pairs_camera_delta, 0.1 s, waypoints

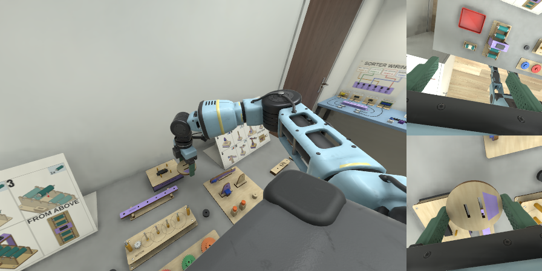R -72 133 626, 1 82 57, 55 47 -69, 82. L -517 169 39, 0 82 57, 80 -34 49, 110. Base. Head -37 35. Camera 579, 0 -82 -57

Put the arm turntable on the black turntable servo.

R: position x=-57 y=-13 z=+20 rotation rx=-0.4 ry=-0.1 rz=+0.8 grip=-10 | L: position x=+0 y=+0 z=+0 rotation rx=-0.1 ry=+0.0 rz=-0.1 | base forward=+0 left=+0 turn_left=+0.0 | head pan=+0.2 tilt=+0.0
